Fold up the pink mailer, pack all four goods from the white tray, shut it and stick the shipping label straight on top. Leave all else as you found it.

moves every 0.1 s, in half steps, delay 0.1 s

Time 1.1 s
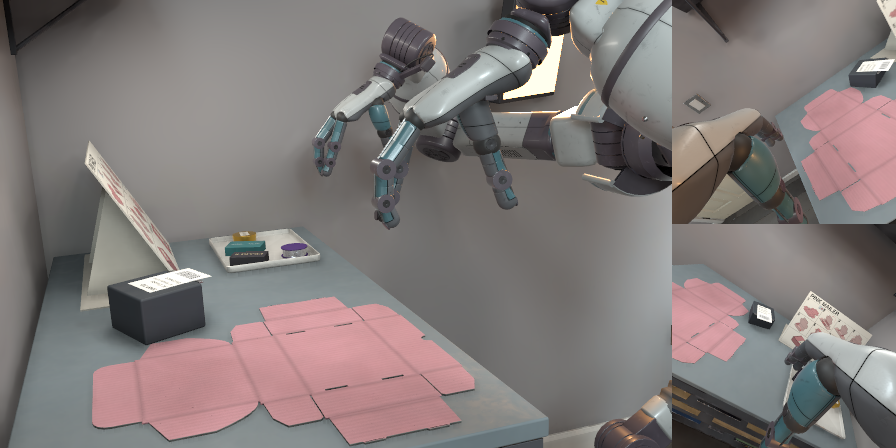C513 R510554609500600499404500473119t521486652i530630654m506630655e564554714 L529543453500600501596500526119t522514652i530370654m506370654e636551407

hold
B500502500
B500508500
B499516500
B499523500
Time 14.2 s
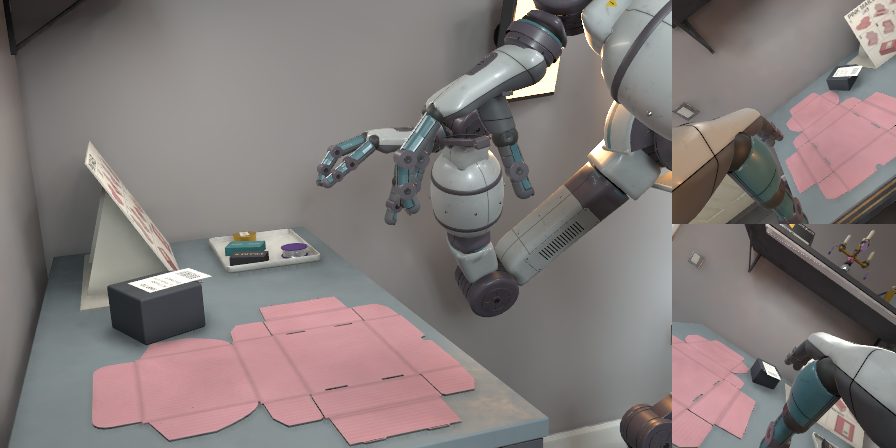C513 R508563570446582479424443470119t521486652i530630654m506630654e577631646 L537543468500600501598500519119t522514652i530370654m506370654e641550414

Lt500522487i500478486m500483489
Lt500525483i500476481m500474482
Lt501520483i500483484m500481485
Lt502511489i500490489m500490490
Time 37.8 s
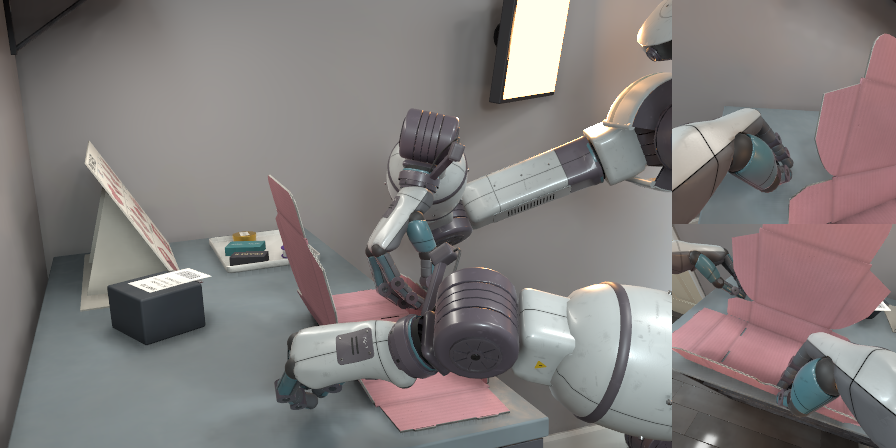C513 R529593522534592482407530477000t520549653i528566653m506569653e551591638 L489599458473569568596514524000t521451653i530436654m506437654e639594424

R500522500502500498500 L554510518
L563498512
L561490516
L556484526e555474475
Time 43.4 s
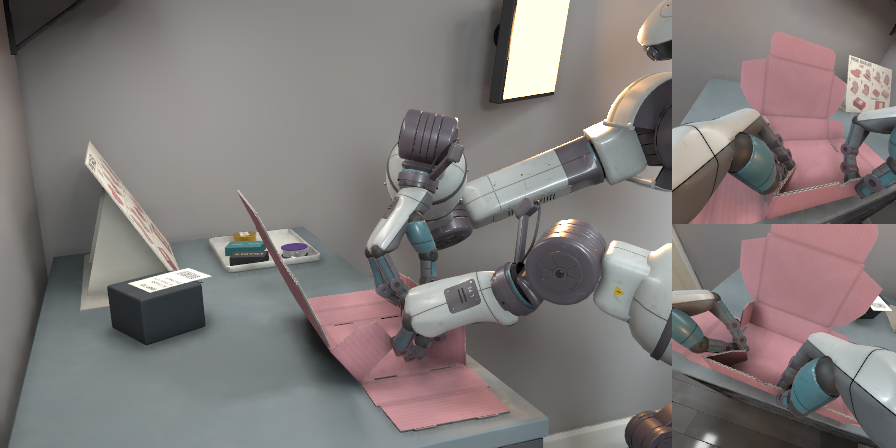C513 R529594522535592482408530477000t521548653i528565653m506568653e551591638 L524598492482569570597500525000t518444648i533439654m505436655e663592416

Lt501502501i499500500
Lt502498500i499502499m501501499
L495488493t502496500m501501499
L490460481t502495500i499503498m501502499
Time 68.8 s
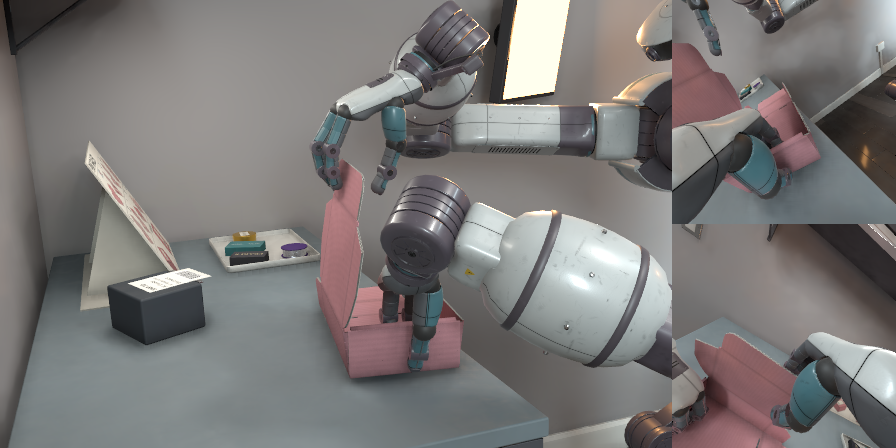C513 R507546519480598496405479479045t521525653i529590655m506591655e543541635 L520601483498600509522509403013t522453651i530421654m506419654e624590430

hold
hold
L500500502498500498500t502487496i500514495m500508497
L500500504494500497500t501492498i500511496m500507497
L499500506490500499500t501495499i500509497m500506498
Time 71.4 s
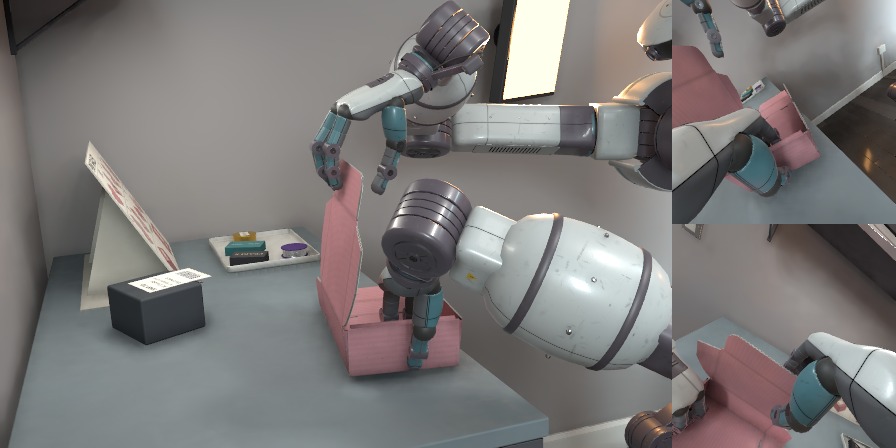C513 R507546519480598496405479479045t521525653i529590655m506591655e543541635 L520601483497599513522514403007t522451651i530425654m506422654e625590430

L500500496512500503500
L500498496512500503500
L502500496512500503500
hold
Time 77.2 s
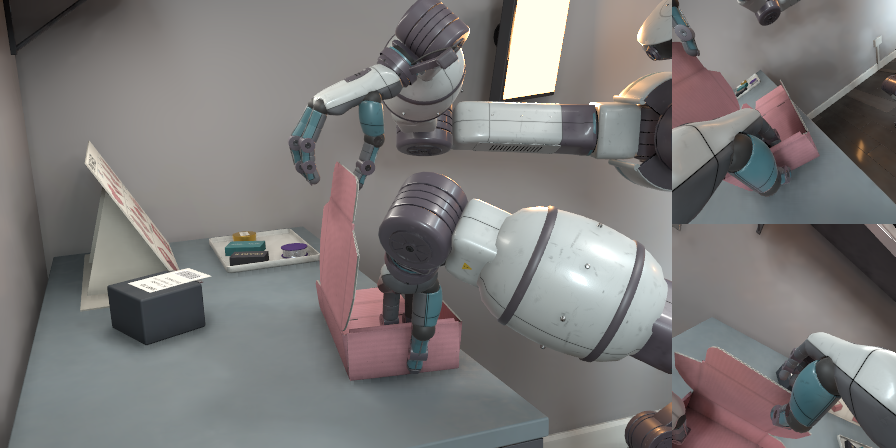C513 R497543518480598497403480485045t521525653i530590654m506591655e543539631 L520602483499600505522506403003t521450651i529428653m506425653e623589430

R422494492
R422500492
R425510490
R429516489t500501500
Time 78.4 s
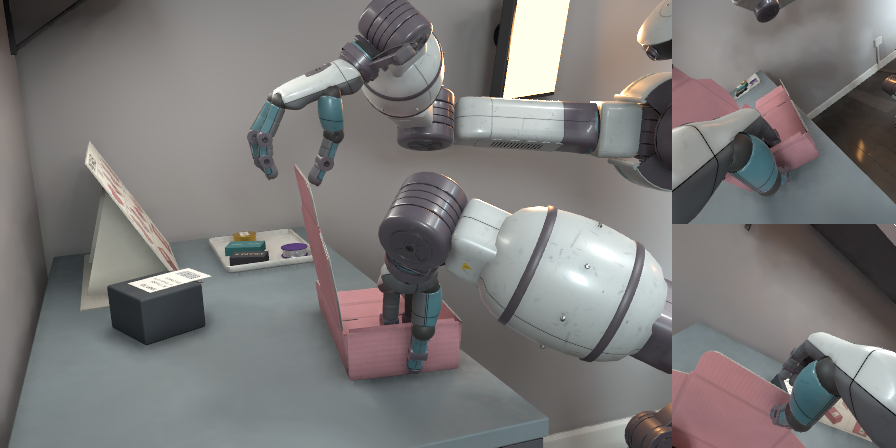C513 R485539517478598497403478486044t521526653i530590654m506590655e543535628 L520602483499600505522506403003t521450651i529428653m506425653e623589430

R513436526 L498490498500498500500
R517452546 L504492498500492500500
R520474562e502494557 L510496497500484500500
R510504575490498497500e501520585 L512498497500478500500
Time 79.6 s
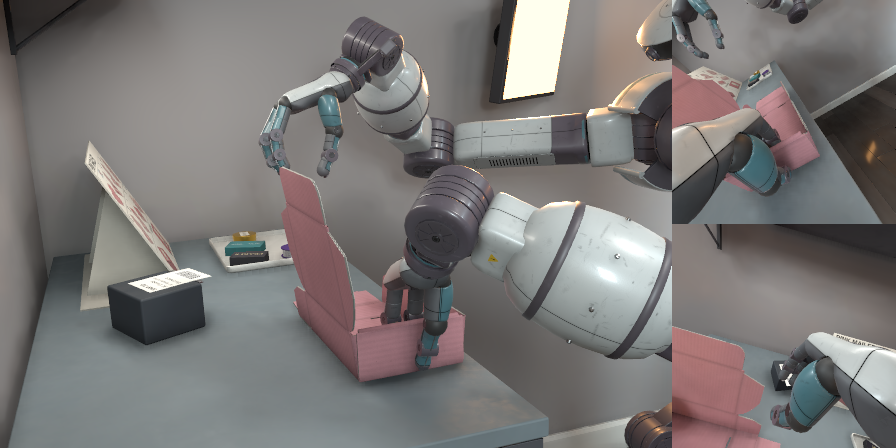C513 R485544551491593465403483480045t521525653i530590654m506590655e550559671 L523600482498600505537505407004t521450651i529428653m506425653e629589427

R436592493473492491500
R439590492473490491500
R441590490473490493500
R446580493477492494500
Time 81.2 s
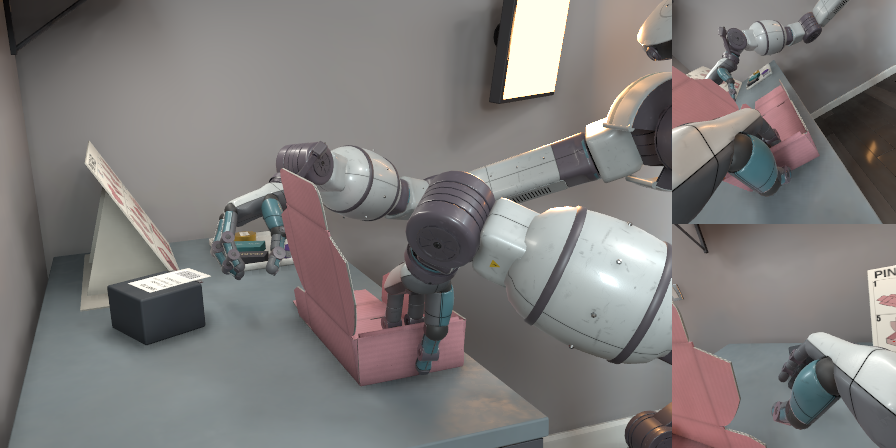C513 R463584543510572432405486471033t521531653i530585655m506582655e556590667 L523602482498600505537505407003t521450651i529428653m506426653e630590427

R502542476494498499500t500505500i500493500m500494500
R502538480496498498500t500505500i500493500m500494500
R503534486t500505500i500493500m500494500
R509530495498500500500t500505500i500493500m500494500
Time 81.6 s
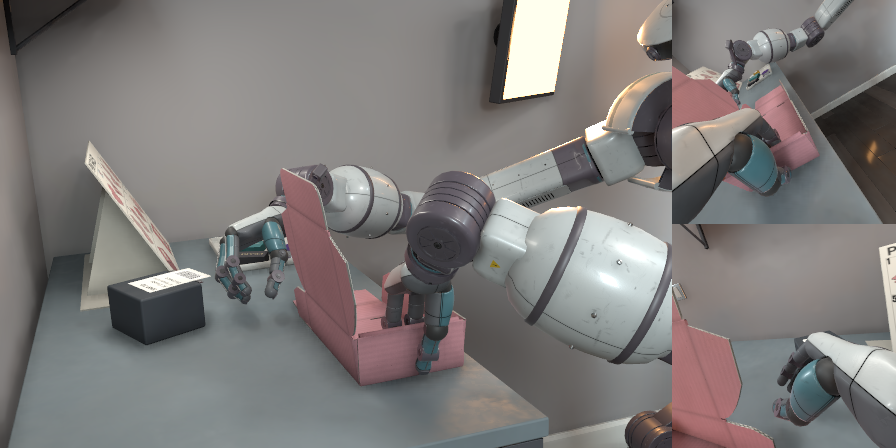C513 R464592538513569429406486470020t522536653i530577655m506575655e557595664 L523602482498600505537506407003t521450651i529428653m506426653e630590427

R526524501t500505500i500493500m500494500
R546518505t500505500i500493500m500494500e517514532
R559506512t500505500i500493499m500495499
R564498519t500505500
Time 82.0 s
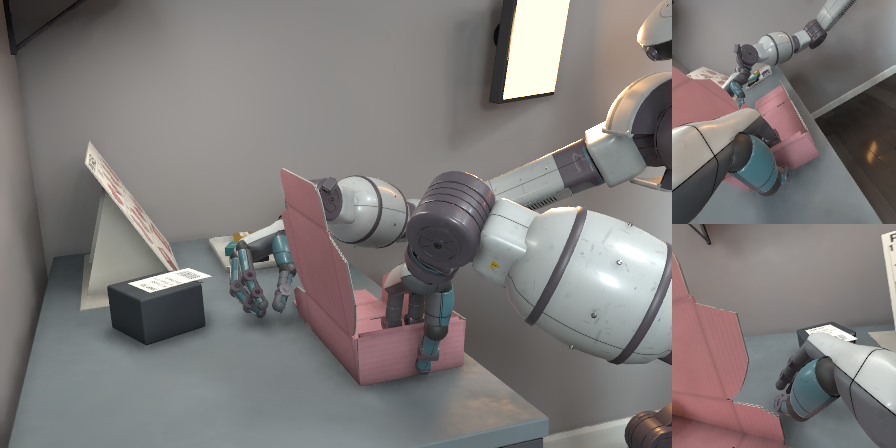C513 R469597537512569429406486470006t522542653i530569655m506568655e560599667 L523602482498600505537506407003t522450651i529428653m506426653e630590427

R569494515t500505500
R570494503500498500500t500505500m500499500
R572496487500498504500t500503500m500500501
R567496475497498510500t500507497i500495498m500497499e518518516
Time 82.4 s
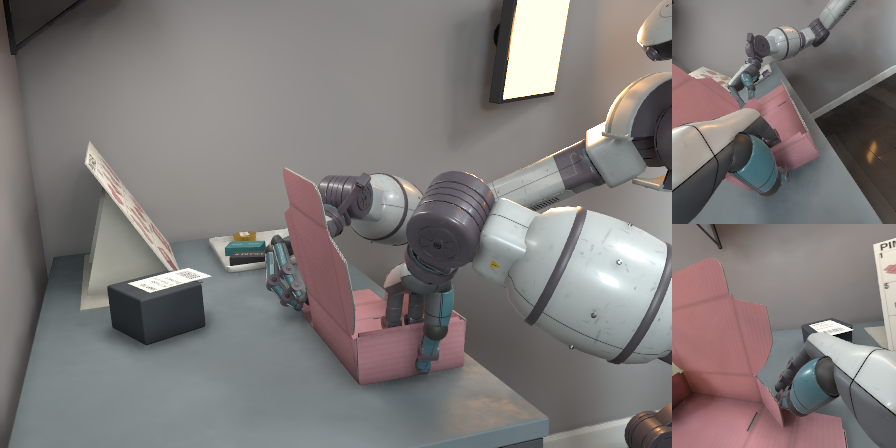C513 R484596540512569429406485470000t522548653i530565655m506565654e566602676 L523602482498600505537506407003t521450651i529428653m506425653e630590427

R559500458496500520500t501510496i500492497m500496498e516528500
R548500447497500530500t502512496i500491497
R533504437499502534500t501504499i500496499m501500500
R513504435501504534500t501501500i499498500m500501501
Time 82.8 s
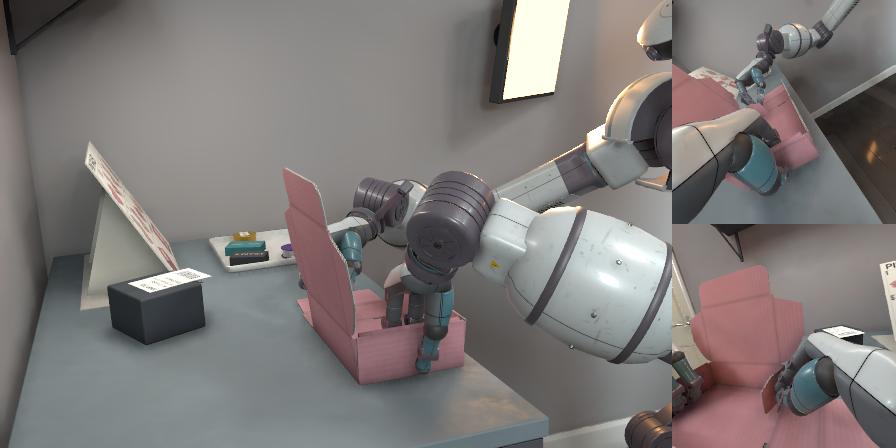C513 R497596533502569427409471471000t521551652i530564654m506562653e569608676 L523602482498600505537506407003t521450651i529428653m506425653e630590427

R498506439505506531500t500501499i500498499
R491506449506506525500t500501499i500498499
R491504471503504514500
R495504489501500506500
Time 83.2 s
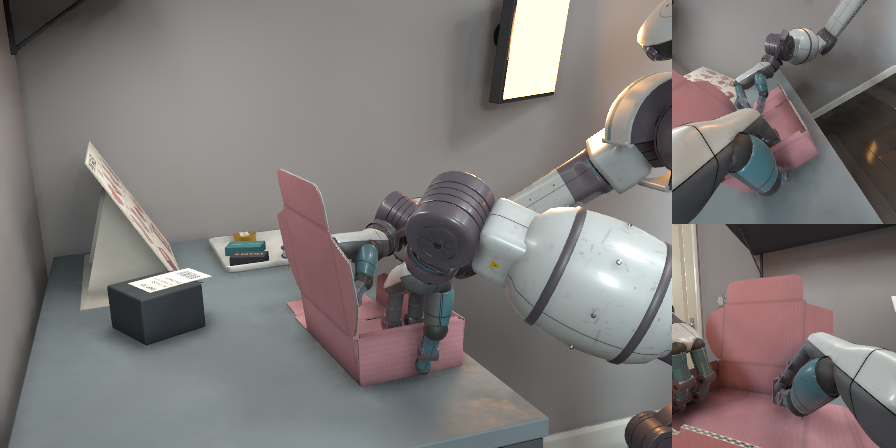C513 R497596522485569429416454473000t521549653i530564655m506562654e570616665 L523602482498600505537506407003t522450651i529427653m506426653e630590427

R498502500500500502500m500501500
R500502504500500498500
R512502523497498486500 L500510500
R524502545497496472500e503474553
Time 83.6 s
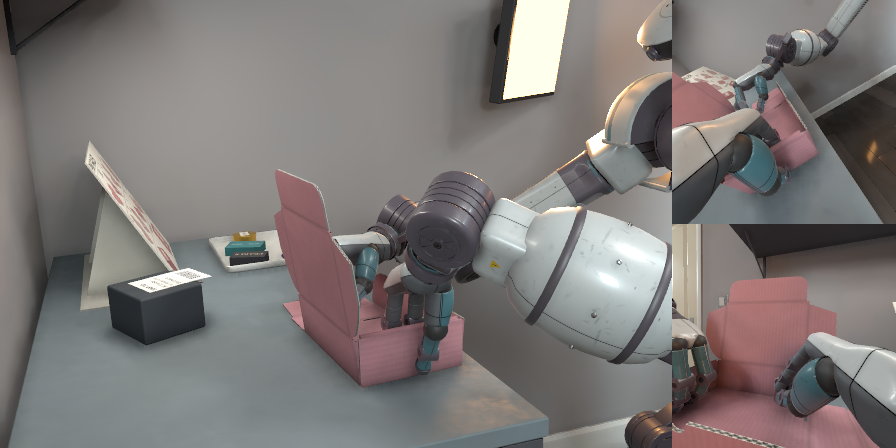C513 R497596520482568429417450473000t521549652i530564655m506562654e570617664 L523602482498600505537506407003t522450651i529427653m506426653e630590427

R528500557496494465500e503466565
R528498561495494465500t501503500e507464567
R519500572499494466500
R507500585503496468500
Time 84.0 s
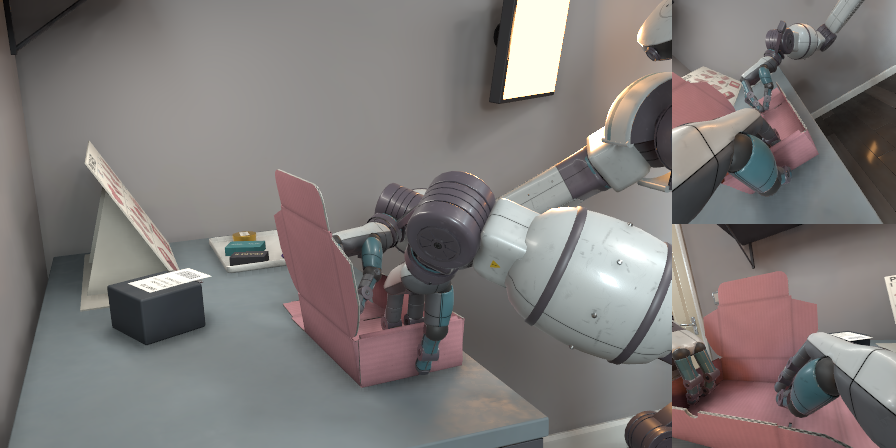C513 R502596529497568427410466472000t521549652i530564655m506563654e572612676 L523602482498600505537506407003t522450651i529427653m506426653e630590427

R494498596505498470500 Lt502480492i500518493
R492500600507498473500
R504500597509500475500
R517500586506500481500
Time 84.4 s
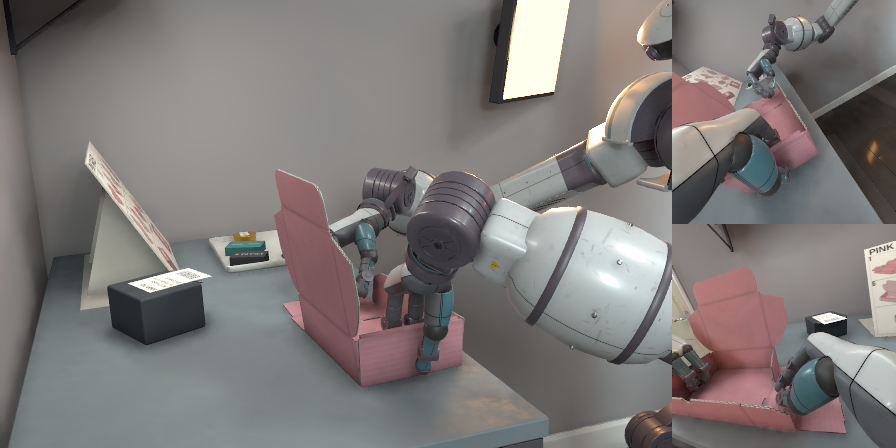C513 R504596550515569429405489470000t521550653i530564655m506563654e575603691 L523602482498600505537506407003t522450651i529427653m506426653e630590427

R515500552503498488500
R506502519503498494500
Re498490504
hold
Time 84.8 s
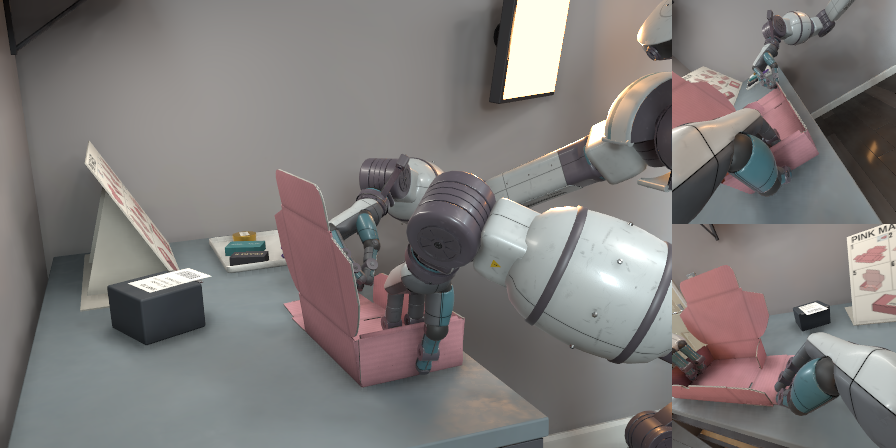C513 R507596562522569431405499469000t521550653i530564655m506563654e579599700 L523602482498600505537506407003t522450651i530427653m506426653e630590427

hold
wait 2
R498502498
R496502498
hold
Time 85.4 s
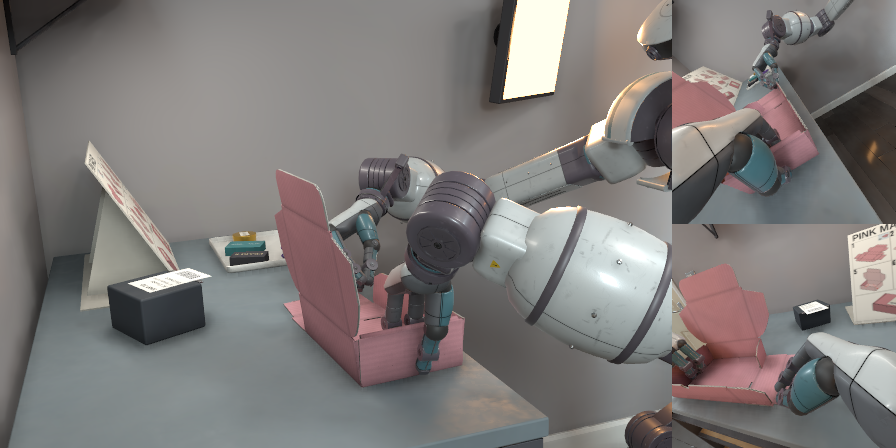C513 R507596562522569432405500469000t521550653i530564655m506563654e579598700 L523602482498600505537506407003t522450651i530427653m506426653e630589427

hold
hold
R539502512
R580504524
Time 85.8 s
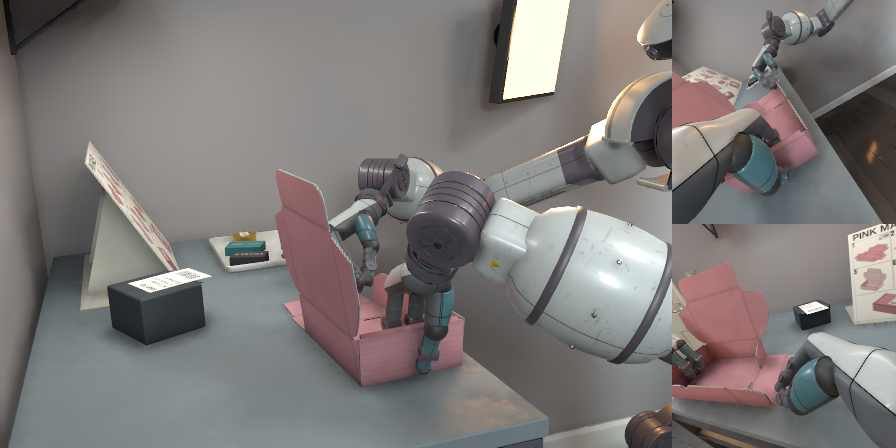C513 R508597562522569432405500469000t521550653i530564655m506563654e579598700 L523602482498600505537506407003t522450651i530427653m506426653e630589427

R594506528i499497499
R585506519
R558508484e511502511
R531506451
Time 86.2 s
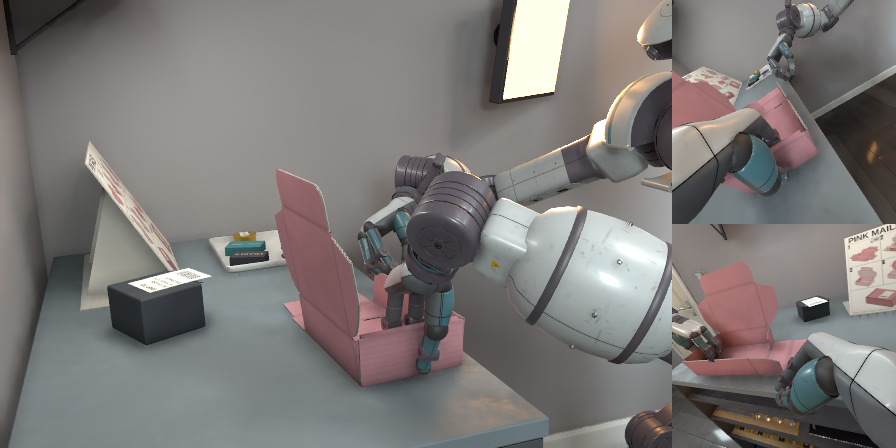C513 R526598567521570431405499470000t521550653i530564655m506563654e588597710 L523602482498600505537506407003t522451651i530427653m506426653e630590427

R506504438
R487500446
R461498464
R440494478
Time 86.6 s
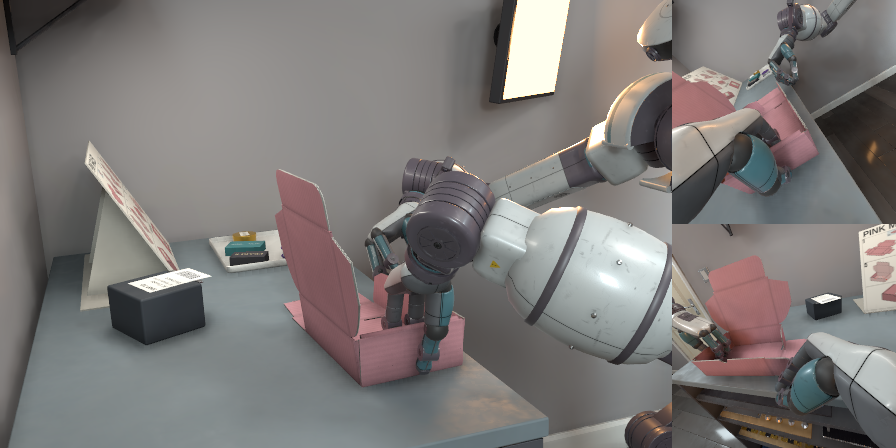C513 R527598555522570432405500469000t521550653i530564655m506563654e583601702 L523602482498600505537506407003t522450651i530427653m506426653e630590427

R434490477
R439490468
R451492453i500498499e461498446 Lt501479492
R462494442e462498442
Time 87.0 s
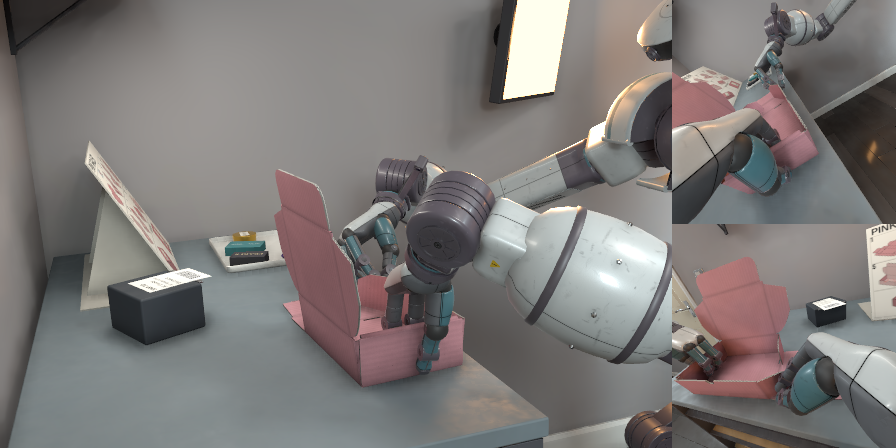C513 R514596549523569432405500469000t521550653i530564655m506563654e575602693 L523602482498600505537505407003t522451651i530427653m506426653e630590427

R479496433t501502499
R493498429
R507500428
R519500432t502512496i500491497m500497499
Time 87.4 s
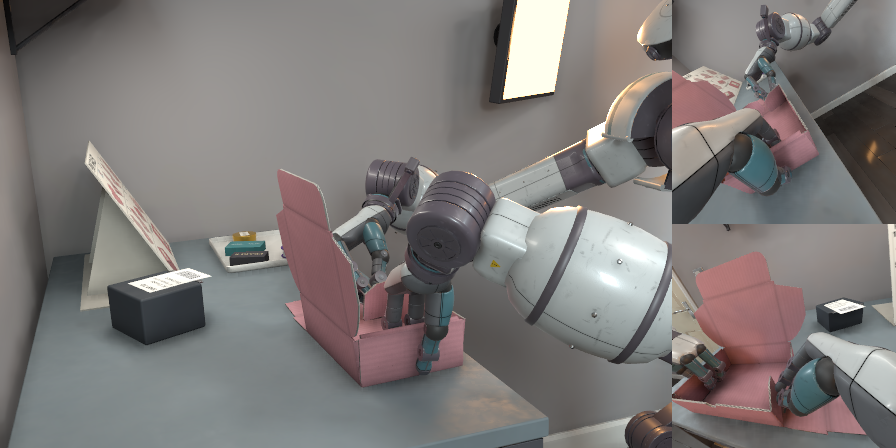C513 R510595535523570432405500469000t520550653i530564654m506563654e568602680 L523602482498600505537505407003t522451651i530428653m506427653e630589427

R528502443t502507498i500495498m500498499
R528504459i500495498e491506471
R518504478t503516494i499488495m501496498
R505502492t503517494
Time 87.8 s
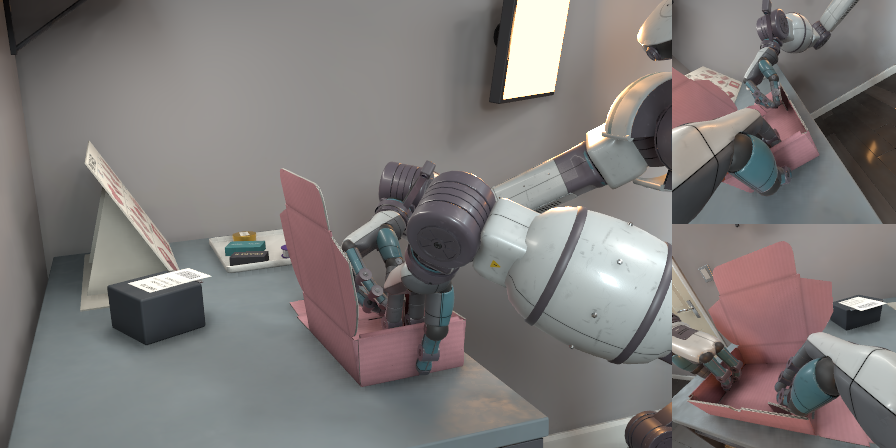C513 R515595524522570432405500469000t520551652i530564654m506562653e565604671 L523602482498600505537505407003t521451651i530428653m506426653e630589427

Rt502512496i499491497m500498499
R496498502m500498499
R481476506
R464450516
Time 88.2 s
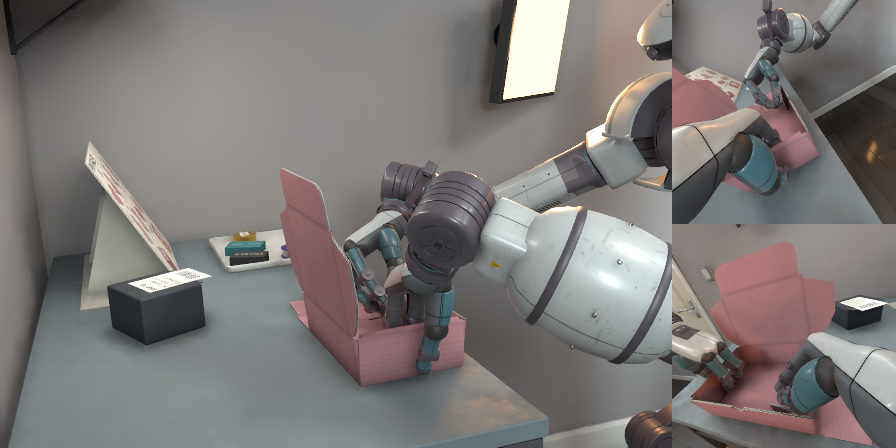C513 R515594524522570432405500469000t520552652i530564655m506562653e564604670 L523602482498600505537506407003t521451651i530428653m506426653e630590427

R456440542t503513496i499490496
R459448566t503516494i499488495m500496498
R463472589t504519493i499486494m500495498e516472564
R472498598t504522491i499484493m501494497e530484575
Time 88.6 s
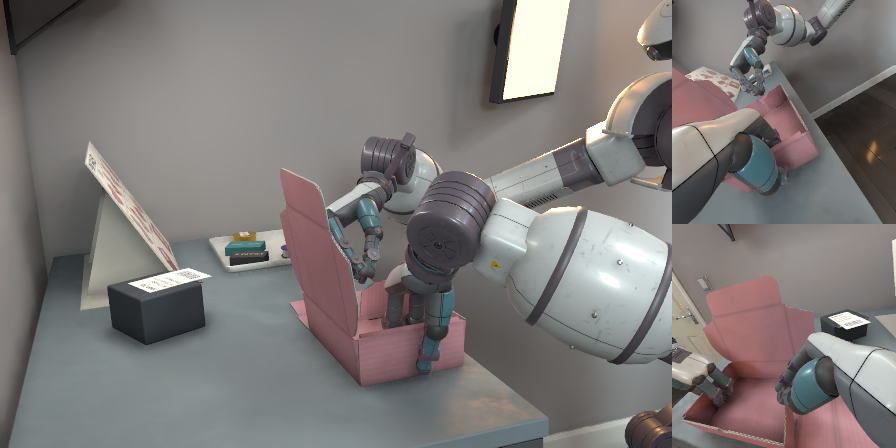C513 R507583535522570432405500469000t520552652i529564655m506562653e563598674 L523602482498600505537506407003t521451651i530428653m506426653e630590427

R477516602t505524489i500482491e540494580
R486522601t505525489m501494496e544496579
R494528600t504524489i499483492e552496580
R500534597t502514493i494494497m500496497
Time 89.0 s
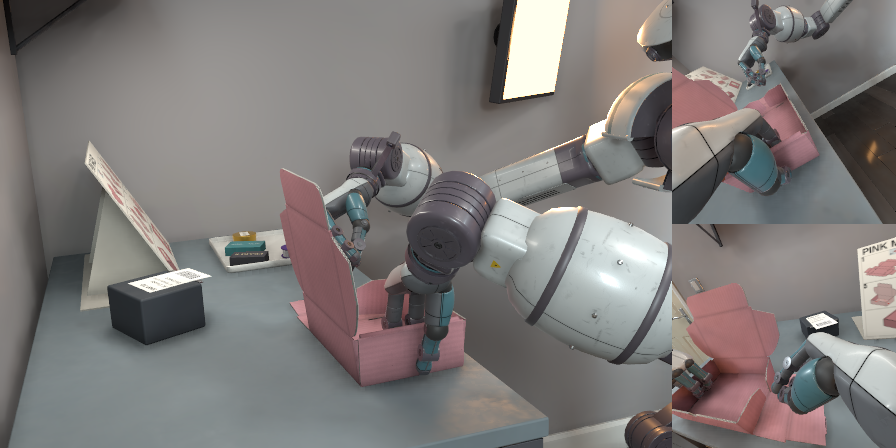C513 R503586557522570432405500469000t521556651i536557652m506562653e570595691 L523602482498600505537506407003t521451651i530428653m506426653e630590427

R507538593t502506497i494499500m500498499
R509542587t501499500i495503501m499500500
R503544565t501495501i498503501m499501501
R498546536i500503501m499501501
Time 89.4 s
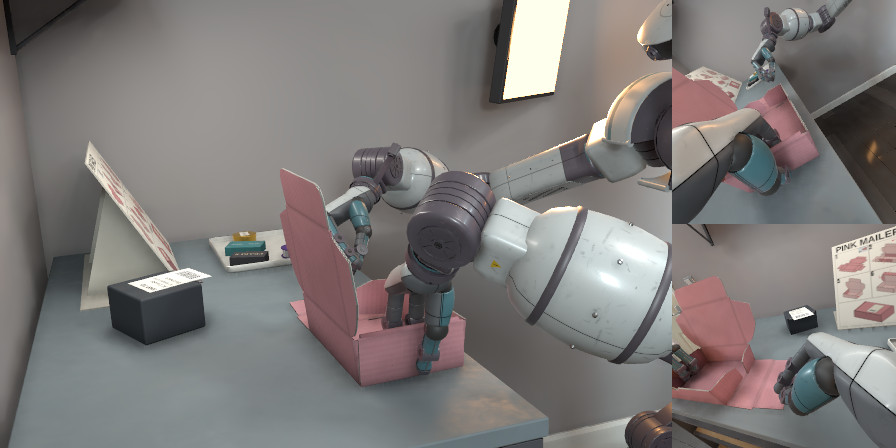C513 R504594576522570431405499469000t518555651i531561654m505564653e583595707 L523602482498600505537506407003t521451651i530428653m506426653e630590427

R497530514t502496501
Rt502496501m500501501
R498502500
Rt501499500
Rt502510496i500493497m501496498
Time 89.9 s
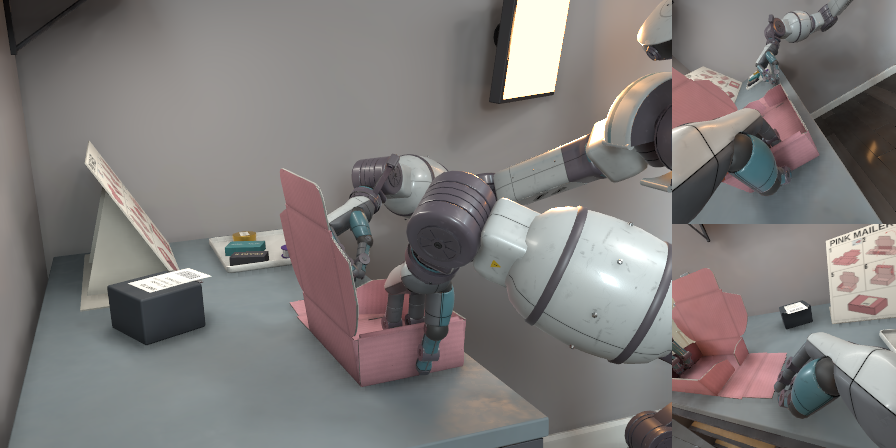C513 R504598579522569431405500469000t519550651i531564655m505565655e587596710 L523602482498600505537506407003t521451651i530428653m506426653e630589427

Rt503522491i499486494m501492496
R498484500t504527488i499483492m501490495
R498452500t503518493i498488495m501494497
R493432489t502508497i496496498m501497498
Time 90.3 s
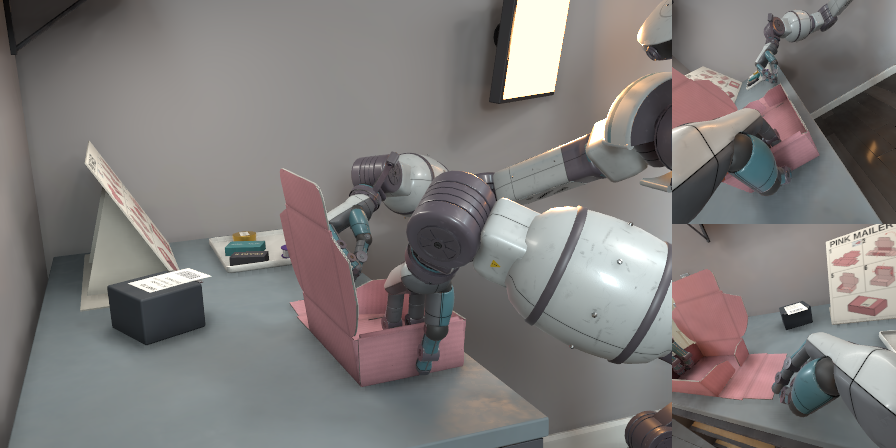C513 R504596579522569431405500469000t520560648i535556651m505563654e587596710 L523602482498600505537505407003t521451651i530428653m506426653e630589427

R483432470500500502500t500496501i497504502m501499499e461480472
R469454447499498506500t499490503i498507503m500501500e452492455
R459480429497498508500t499489503i500505502e450508439
R454498419497498510500t499489503i501505502m500501501e451518429
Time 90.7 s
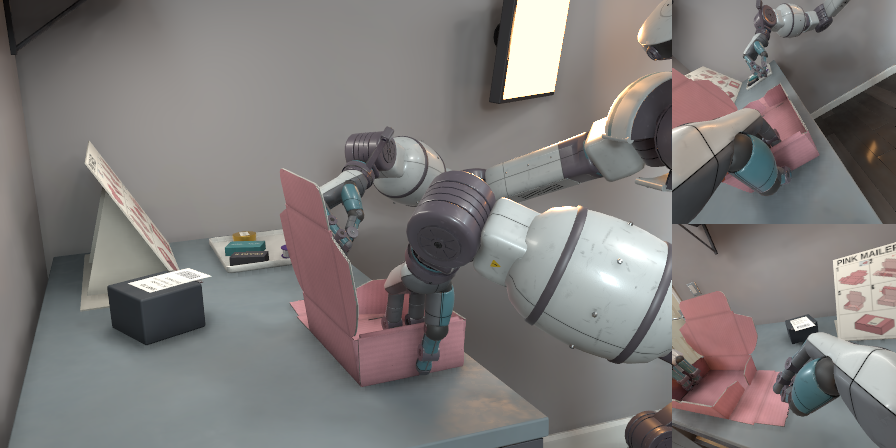C513 R500584571521570431405497468000t519559648i533561654m505564654e579592704 L523602482498600505537505407003t521451651i530428653m506426653e630589427

R452504415497498510500m499501501e453518425
R452504415497500510500t499490502m499502501e457516425
R454508415497500510500e461516426
R466522422497500510500t500502499i499497499m500499499e472522435
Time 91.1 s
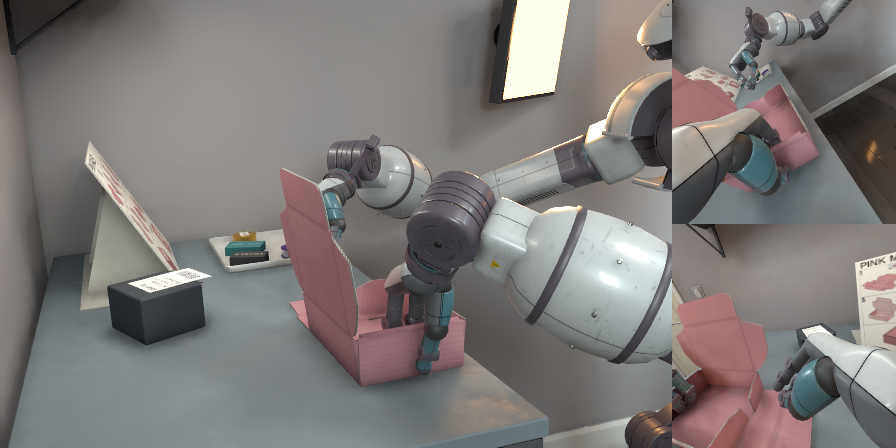C513 R490584553517569430406490467000t518550650i534565655m504565655e569595688 L523602482498600505537505407003t521451651i530428653m506426653e630589427

R485548434497500506500t503516495i498489495m501494497e491530453
R501562452t505527490i497482491m502490495
R507556467t504524490i498484492 Lt501478491m500506498
R519538470497502506500t503514494i497492496m501494497
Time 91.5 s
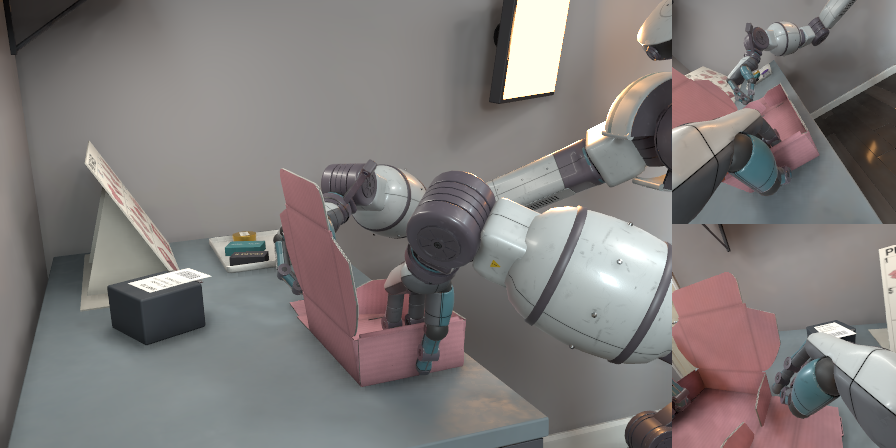C513 R487592541516569429407487466000t519557648i535559653m504563654e565600677 L523602482498600505537505407003t521451651i530428653m506426653e630589427

R540516464494500516500t501503499i497501501m501496499
R551506457496500524500t500496501i497505502m501498499
R545502450497502530500t499489503i498507503m501501500
R530502443499504532500t499489503i500506502m500501500
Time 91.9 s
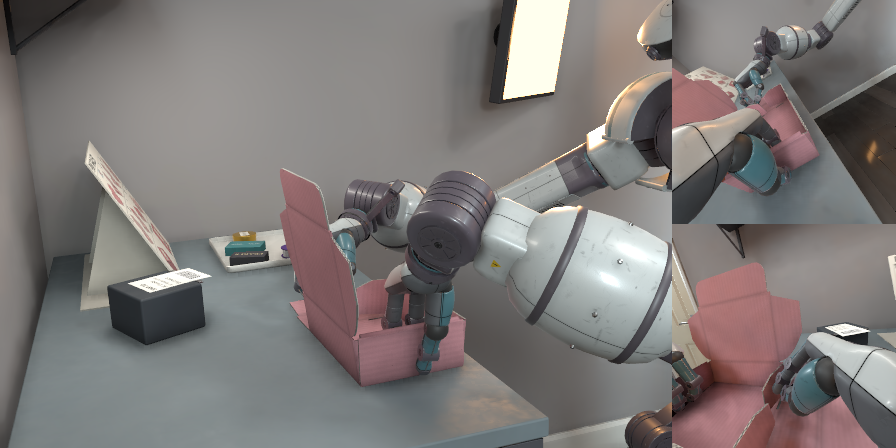C513 R495596533506568427409474467000t519560647i533560653m505564654e569607675 L523602482498600505537506407003t521451651i530428653m505426653e630589427

R514504437501504534500t499490503i501505503
R500506440503506530500t500496502i500501501m500499500e501534448
R491506447504506524500t502508498i499492497m501495498
R490504463502504516500t504522491i497482491m501491495
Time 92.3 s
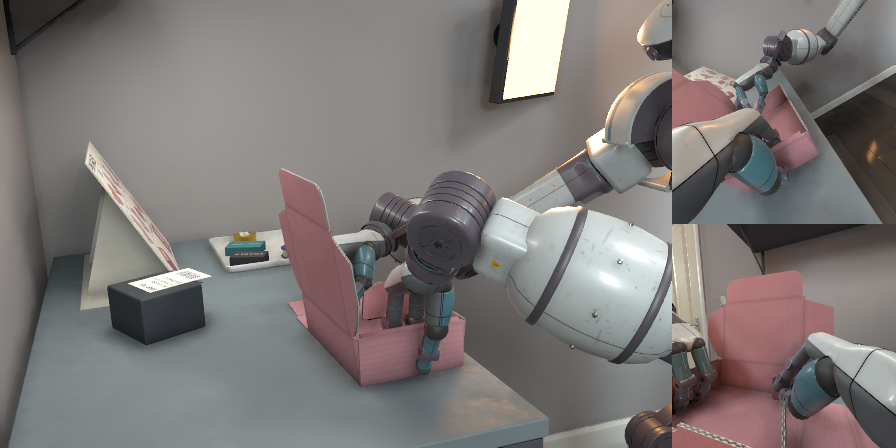C513 R497597520488569428416454470000t519554649i533564655m505564654e570616666 L523602482498600505537506407003t521451651i530428653m505426653e630590427

R494504481t504520492i497485492m501492496
Rt503511496i495494497m501495497
Rt502503500i495501501m502497499
R506492505501500494500t503506498i495498499m502496497
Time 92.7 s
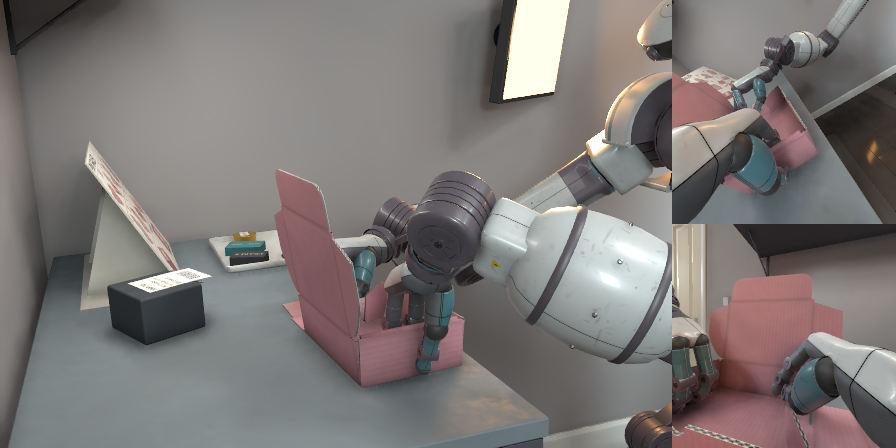C513 R496597517483568429418450471000t520561648i535556651m504563654e570618661 L523602482498600505537506407003t521451651i530428653m505426653e630590427

R519470514501498488500t503505499m501495498
R526456523502498478500t504503499i498494497m501495497
R521462530503498468500t504503500
R517470530504498462500t505506498i498492496m501493496
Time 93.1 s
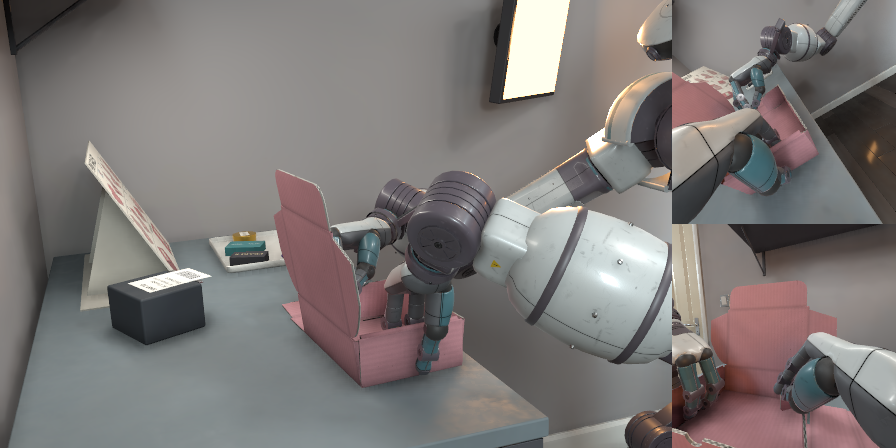C513 R500591521492570429413460470000t518561648i531560653m505565655e568615663 L523602482498600505537506407003t521451651i530427653m505426653e630590427

R515474530504496460500t505509497i498490495m501492496
R513474531504496460500t506512495i498487494m501491495e480456520
R512474535502498462500t506515494i498486493m502490495e484458520
R505482551503498468500t507517492i497484492m502489494
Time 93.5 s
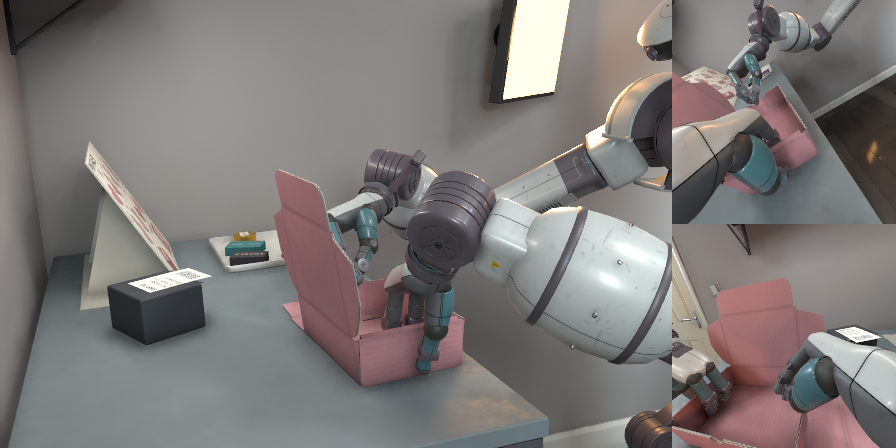C513 R505585527514571431406487468000t518562648i532560653m505565655e564606667 L523602482498600505537506407003t521451651i530428653m505426653e630590427

R490496579502498478500t505514493i497487494m502490495
R478504600501498490500t503507496i497493497m500493496
R475514608t501500499i497498499m500495498
R481522607t500493501i497502501m500498499
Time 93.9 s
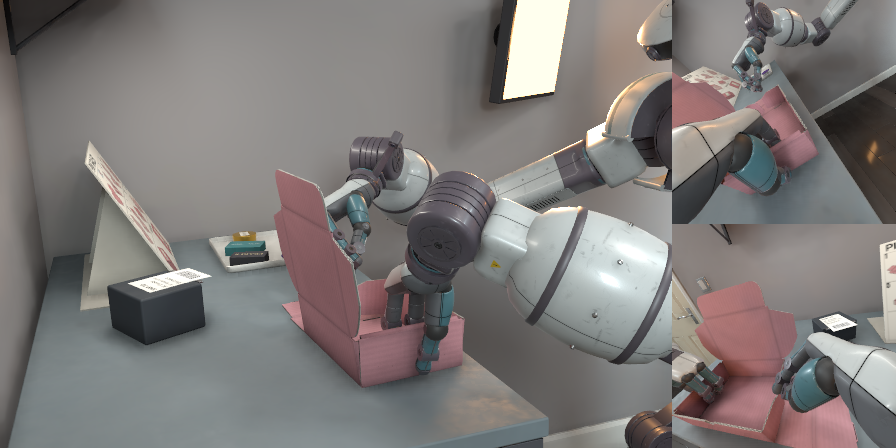C513 R503584545523569432406499467000t519562648i534559653m505565654e566601678 L523602482498600505537506407003t521451651i530428653m505426653e630590427

R491530604t500489503i499504502m500500501
R500538602i500504502e554496582
R506542599500500498500e558494580
R506544581t500491502i501504501m500501500
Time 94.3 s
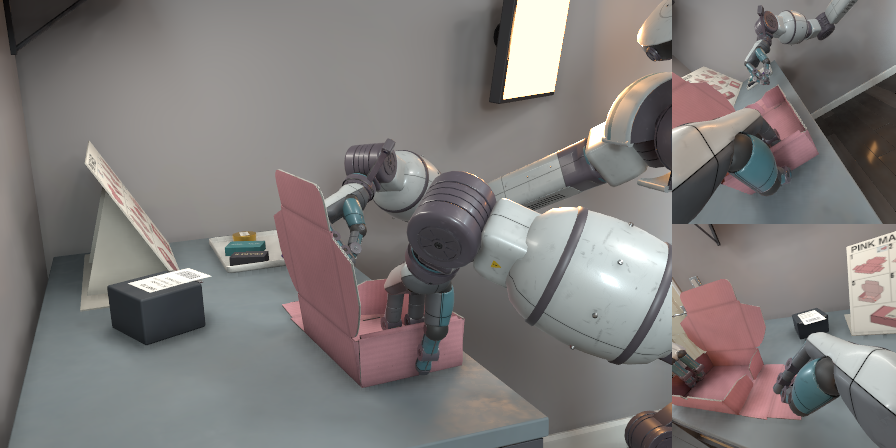C513 R502590567523570432406499467000t518559648i532561654m504564655e577601695 L523602482498600505537506407003t521451651i530427653m505426653e630590427

R500548554i502504502
R495542528t499491502
Rt499491502i502505502m499502501
R498504500
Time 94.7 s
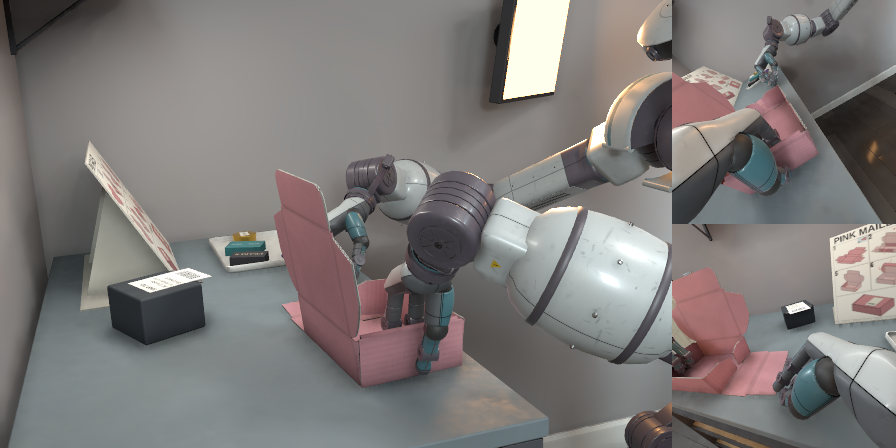C513 R502599578524569432406500467000t518552649i534565656m504565655e586602705 L523602482498600505537506407003t521451651i530427653m505426653e630590427

Rt501509497i499493497m500497498
Rt504521492i497485493m501492496
R490502497502498500500t504516495i497490495m501496497 L500510500506500503500
R475502493500494500500t502493501i499508501m500510501 L500506496517500506500
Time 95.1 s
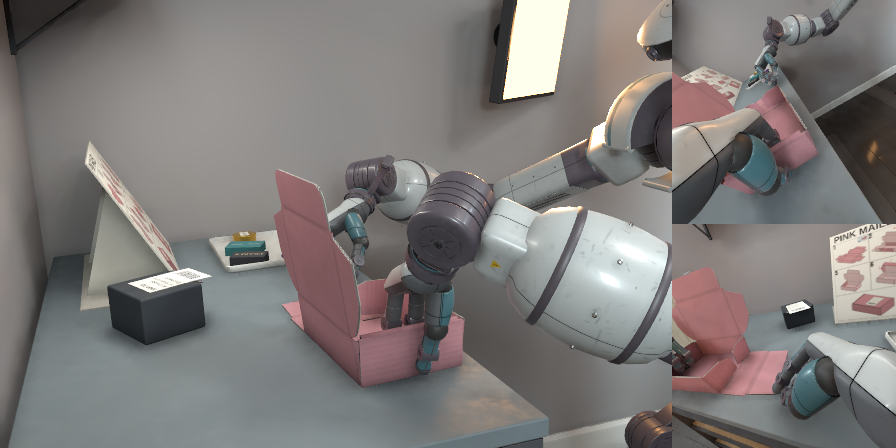C513 R502599578524569432406500467000t518557648i534558653m504564654e586602705 L523602482497600506537506407003t521451651i530428653m505426653e630590427

R473502493500492500500t501469504i500529504m499524502 L501504494525502509500
Rt500463504i500534503m500525501 L501502494527502511500e531522495
R496500500t500470504i500526502 L503500494527500511500
Rt500486501i498514499m501514499 L502498496529500511500
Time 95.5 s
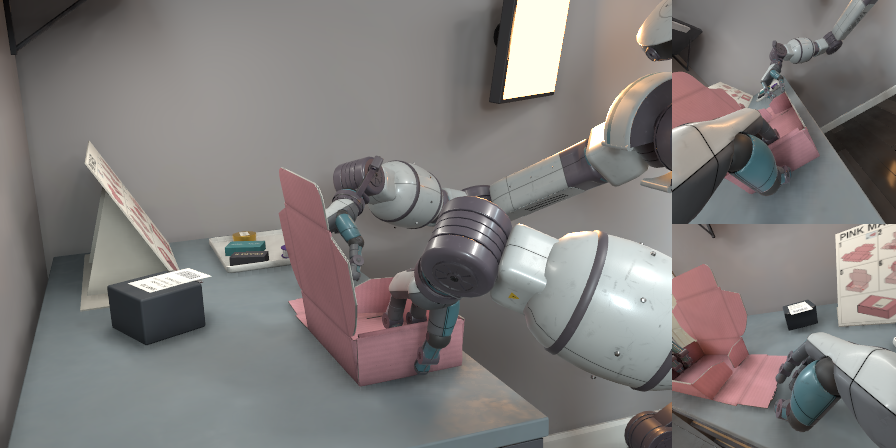C513 R498599577527570433407500463036t519529651i534587656m503585655e583603701 L523602482491597523536524410003t521450651i530427653m505425654e635594426

Rt501495501i498505499m502512499 L500498496529500511500
Ri498502499m502507499 L500498496529500511500
R511500489t501500501m501501501 L502498496521500508500
R533500469i499500500m500497501 L500498498510500505500
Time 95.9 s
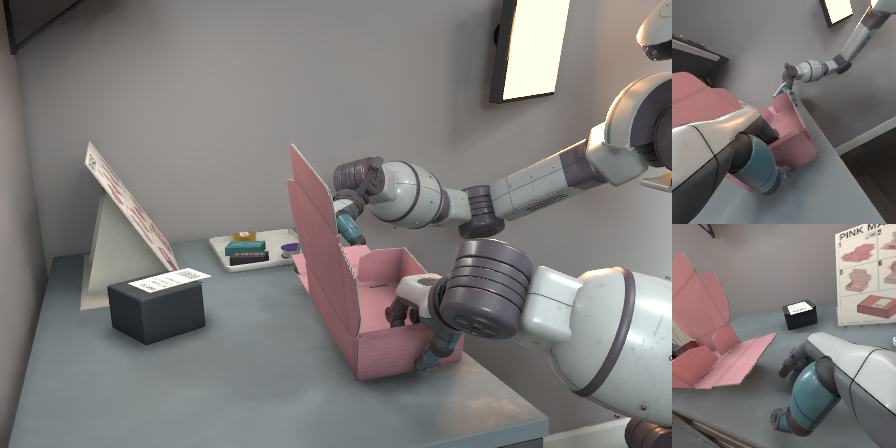C513 R498599577527570433407500463056t519520653i531595655m505598654e583603701 L523601482484589542533545417004t521450651i530427653m505425654e640600427

R547500457t501501500
R549500455t502501500i499499499 Lt502480492m501509496
R536500465
R516500484
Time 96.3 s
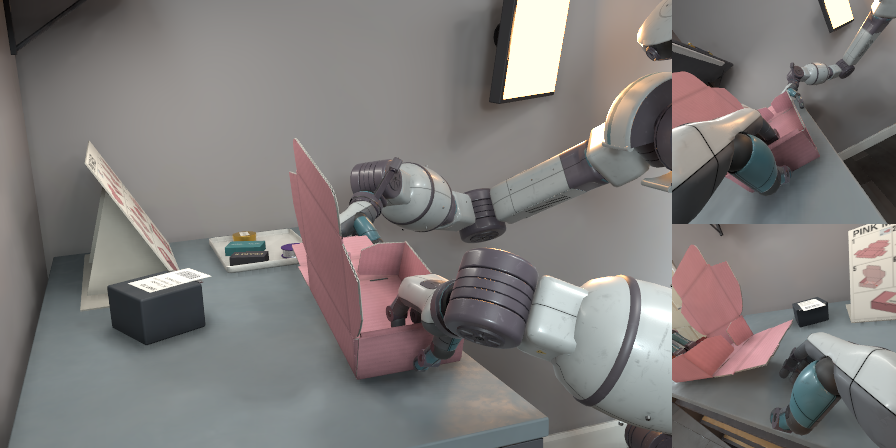C513 R508599568526570433407500463053t521522653i530594655m505595655e583604700 L523601482483588543533547418004t521450651i530427653m506425654e641602427

hold
hold
L502500500502500500500
hold
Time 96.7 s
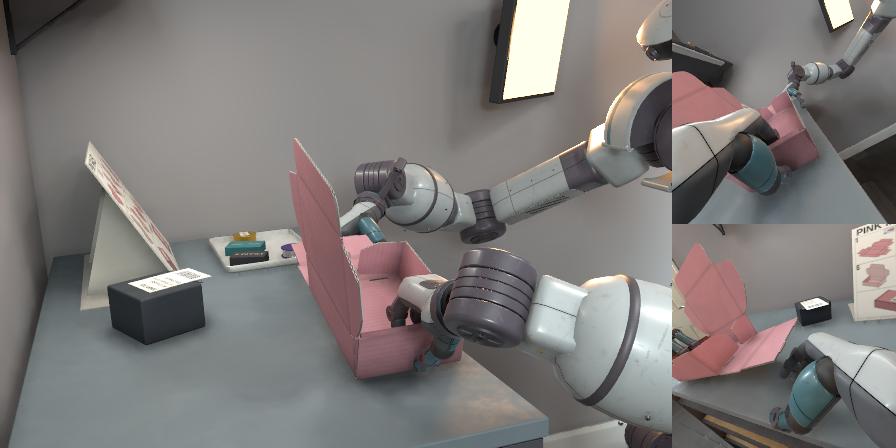C513 R509599567527570433407500463052t521522653i530594654m505595655e583605700 L523601482483588543533547418004t521450651i530427653m506425654e641602427

R502500502
hold
hold
hold
